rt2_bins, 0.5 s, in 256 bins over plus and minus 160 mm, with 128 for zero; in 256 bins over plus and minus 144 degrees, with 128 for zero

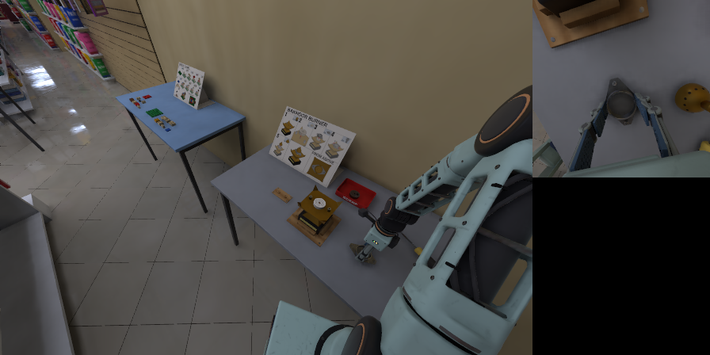R 408 -98 23, -1 0 -100, 91 -42 -1, 59. Base. Camera -4 162 750, 66 23 -72, 34 -94 0

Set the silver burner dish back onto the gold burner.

0 133 140 190 128 128 128 157 128 128 128
